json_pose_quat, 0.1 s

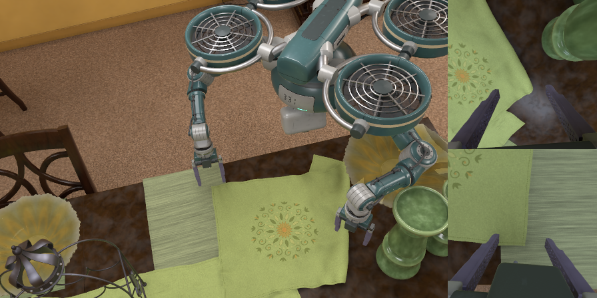R 357 -230 79, 20 18 -96, 65 -76 -1, 80. L 356 316 209, 0 0 -100, 0 100 0, 80. Camera 976 459 1510, -43 -41 -80, -56 82 -12
{"right": {"position": [0.357, -0.230, 0.079], "rotation": [0.051, -0.929, -0.345, -0.128], "gripper": 0.080}, "left": {"position": [0.356, 0.316, 0.209], "rotation": [0.000, 0.000, 1.000, 0.000], "gripper": 0.080}}

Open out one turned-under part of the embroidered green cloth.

{"right": {"position": [0.357, -0.230, 0.074], "rotation": [0.051, -0.928, -0.345, -0.129], "gripper": 0.040}}
